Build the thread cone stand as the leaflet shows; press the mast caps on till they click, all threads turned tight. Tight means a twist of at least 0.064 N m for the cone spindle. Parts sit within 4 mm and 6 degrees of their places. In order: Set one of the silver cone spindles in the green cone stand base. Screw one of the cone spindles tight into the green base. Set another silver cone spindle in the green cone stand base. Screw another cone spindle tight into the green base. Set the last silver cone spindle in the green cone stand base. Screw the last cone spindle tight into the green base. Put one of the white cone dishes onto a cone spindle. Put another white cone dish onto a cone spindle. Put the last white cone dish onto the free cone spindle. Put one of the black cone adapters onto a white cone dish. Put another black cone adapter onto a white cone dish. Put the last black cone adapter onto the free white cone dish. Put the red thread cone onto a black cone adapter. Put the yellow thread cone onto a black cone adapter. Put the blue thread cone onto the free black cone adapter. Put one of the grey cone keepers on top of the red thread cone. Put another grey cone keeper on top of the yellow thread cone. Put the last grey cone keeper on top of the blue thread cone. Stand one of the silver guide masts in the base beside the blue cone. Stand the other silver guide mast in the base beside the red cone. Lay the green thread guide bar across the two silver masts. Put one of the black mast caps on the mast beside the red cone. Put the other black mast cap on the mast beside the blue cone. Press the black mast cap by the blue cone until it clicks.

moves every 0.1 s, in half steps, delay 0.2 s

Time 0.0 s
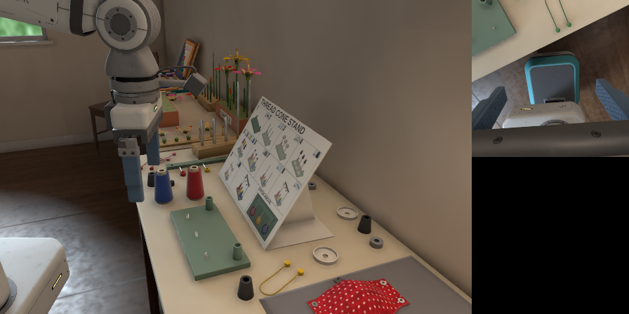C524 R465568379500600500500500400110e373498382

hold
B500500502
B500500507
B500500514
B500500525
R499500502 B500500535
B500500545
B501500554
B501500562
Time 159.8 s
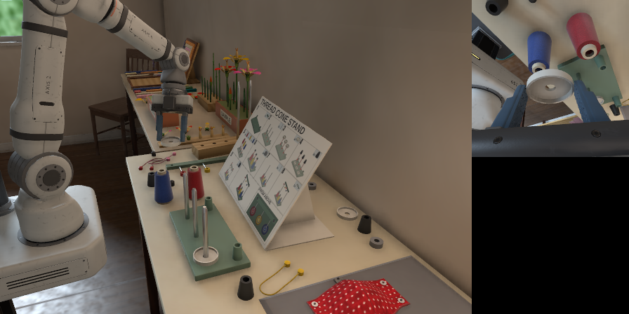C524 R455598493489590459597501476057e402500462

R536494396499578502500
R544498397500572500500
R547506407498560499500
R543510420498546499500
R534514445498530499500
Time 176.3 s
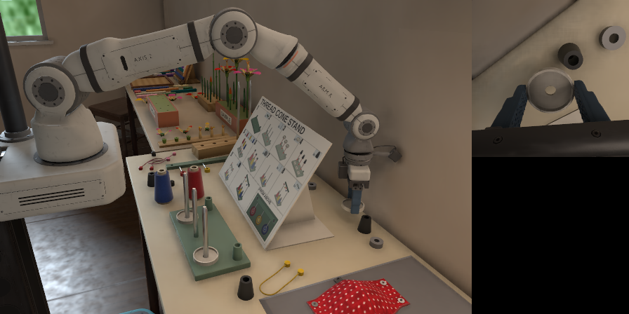C524 R580628457505600499485500401057e499520456

R514490419500504500500
R512488418498504499500
R511492422498504499500
R492504429
R471518437500498500500
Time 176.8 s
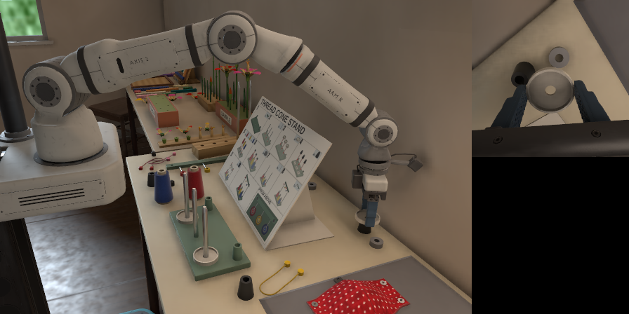C524 R583626437505600499482500402057e499522445

R449522447
R438524457500500500500
R432522469
R427522478500502500500
R426522491
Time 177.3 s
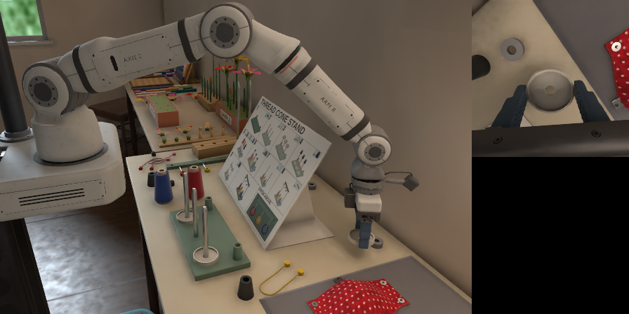C524 R571632424506600499482500402057e496516438

R428520497
R441516501499498502500
R458514500
R479518500
R492526500
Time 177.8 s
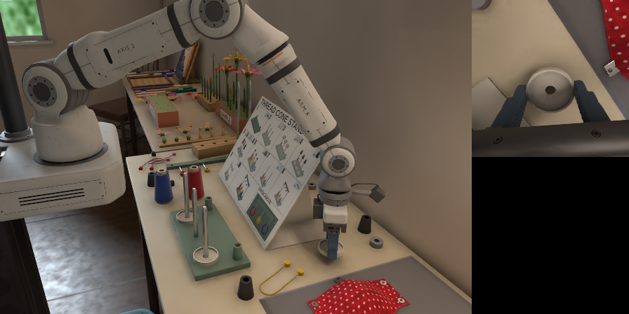C524 R555637423505600499482500402057e493508436

R499526502
R502522501
R500514500
hold
hold
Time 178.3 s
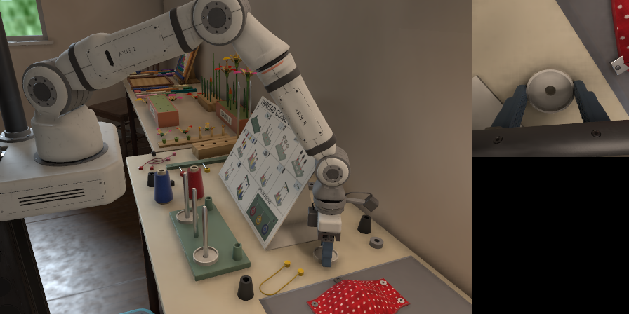C524 R555642423505600499482500402057e494512436

R500498500500500500511
hold
hold
hold
hold
hold
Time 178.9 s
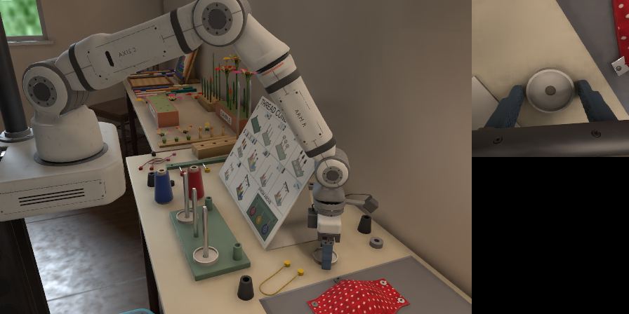C524 R555642423505600499482500402068e494512436

R499498502502500509500
R499496504503500518500
R499498504505500526500
R498498501507500533500
R498498499508500538500
R498498499506500537500
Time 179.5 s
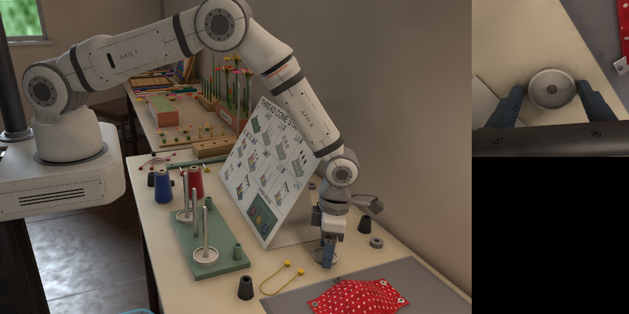C524 R554642424491600501482500402068e497518436

R498500501506500535500
R498500501505500531500
R498502499505500524500
R498500499503500518500
R498500499
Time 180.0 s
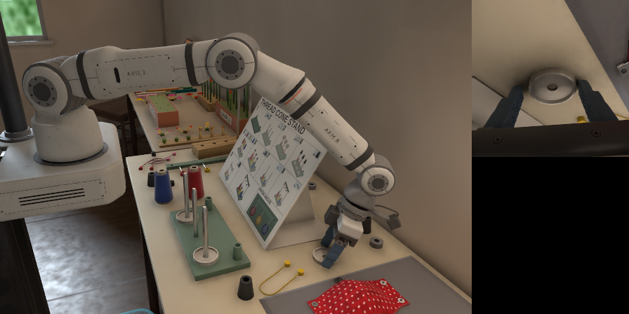C524 R554641424462592507482500402068e501537435

R500500500
hold
R500502500500500500484
hold
R500500500
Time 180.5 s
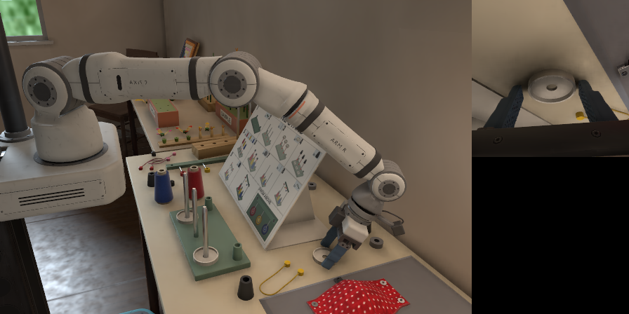C524 R554641424457590508482500402068e501541435

hold
hold
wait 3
R498482499
R496462499
R486430490500498500500
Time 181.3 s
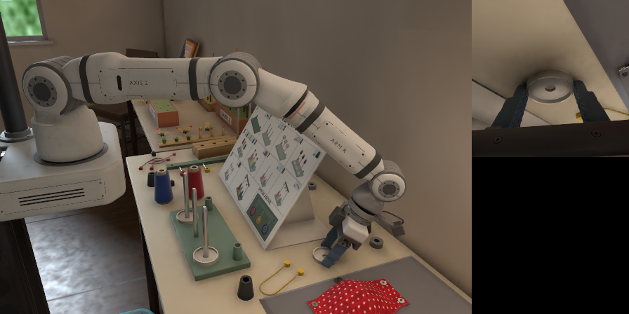C524 R554642424457590508482500402057e501540435

R468408480500496500500
R445398469500496500500
R423404465500494500500
R408416465499494502500
R398424470499494502500
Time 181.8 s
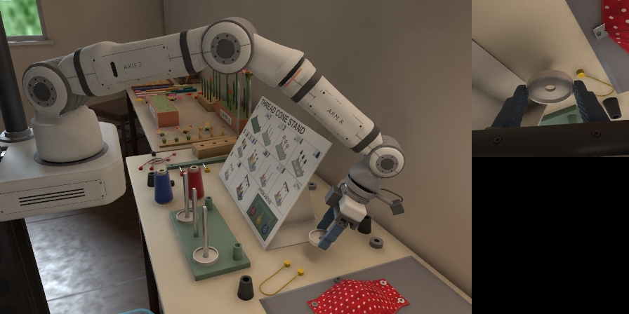C524 R546622420458590507485500401057e494514433

R389432480499492502500
R382438490500492500500
R379446506499492502500
R378454518499492502500
R379462535501492502500
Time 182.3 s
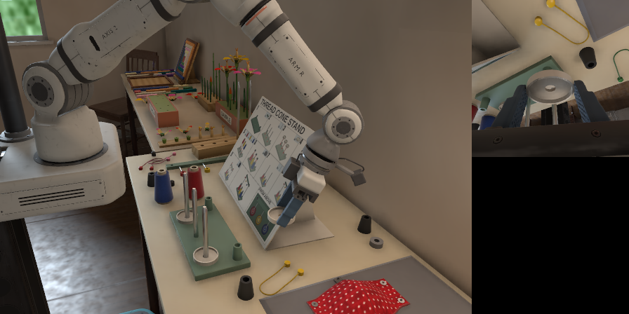C524 R516603415457590503491500400057e477485432

R381468548502494501500
R387478565500494500500
R396488576499494502500
R412502578499494502500
R431512571
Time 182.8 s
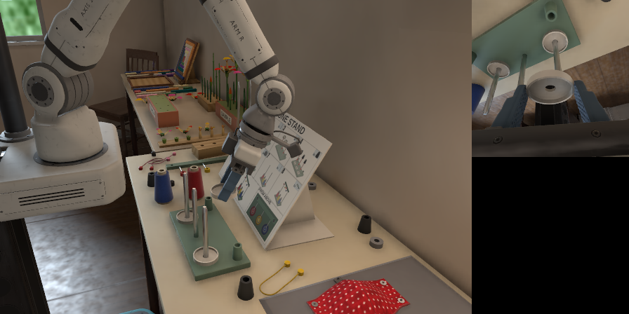C524 R489597426457590501497500400057e460468440

R456518552
R478518531
R492514514502500501500
hold
hold
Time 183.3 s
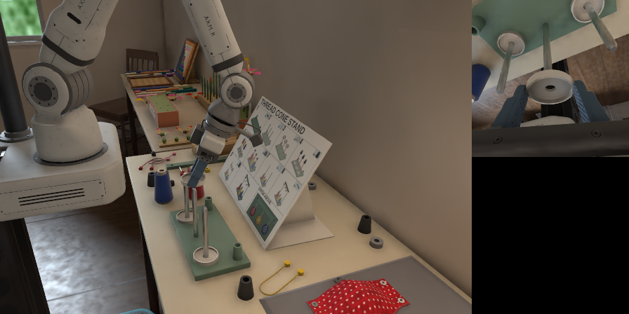C524 R476600439457590500499499400057e458466446

hold
R505508497
R506518495
R504524495
R501528498
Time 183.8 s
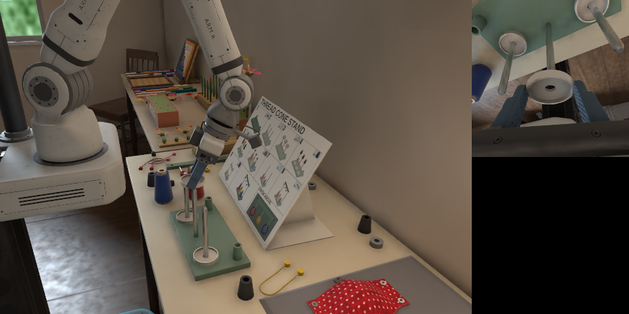C524 R476601439457590500499500400057e460467445

R500536500
R500550500
R500564500
R500572500
R500576500
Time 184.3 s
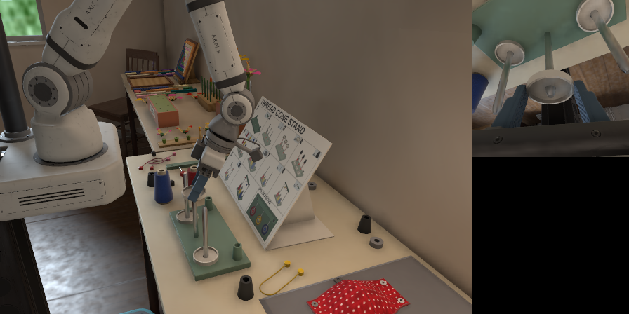C524 R477611439456590500499500400057e469474444

R500576500
R500574500
R500570500
R498556499
R500538500
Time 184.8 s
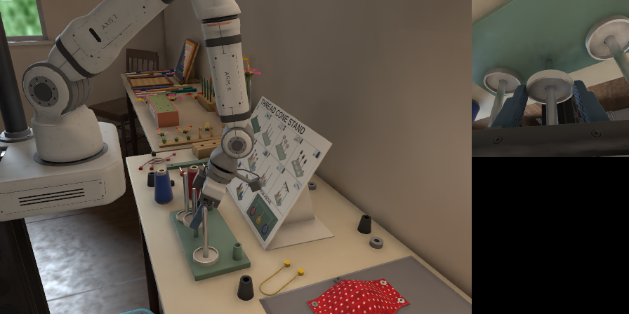C524 R477632439456590500499500400057e483489442

R500518500
hold
hold
hold
R500500500500500500511
